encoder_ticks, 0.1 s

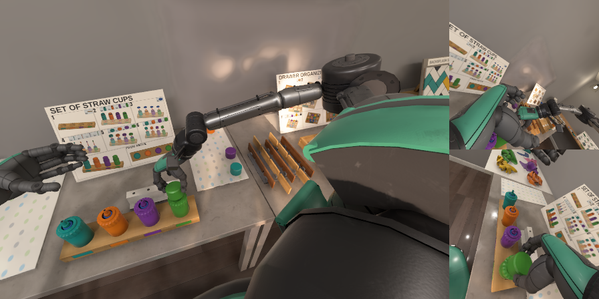R joints 90 69 -110 120 75 -43 24, 399 -177 153, -19 3 -98, 82 55 -14, 41, tips 15 18 124, 25 75 125, 6 74 125, -10 43 56, -22 42 51. L joints 43 35 -43 87 132 -58 12, 454 -4 340, -60 -80 -6, -80 60 2, 82, tips 15 2 124, 21 -95 125, 4 -95 125, -12 -96 122, -27 -93 108. Torso joints 389. Base. Head -44 42. Camera 67 -58 613, 52 -52 -68, -70 -72 1
3077,2829,796,3409,2900,1558,2324,41,15,18,124,25,75,125,6,74,125,-10,43,56,-22,42,51,2539,2450,1553,3043,3546,1390,2187,82,15,2,124,21,-95,125,4,-95,125,-12,-96,122,-27,-93,108,389,0,0,2048,1544,2531

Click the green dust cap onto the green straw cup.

3069,2825,794,3403,2901,1564,2323,27,18,54,113,22,55,120,6,56,119,-11,43,56,-21,42,51,2539,2450,1553,3044,3546,1390,2187,82,15,2,124,21,-95,125,4,-96,125,-12,-95,122,-28,-97,106,389,0,0,2048,1545,2531
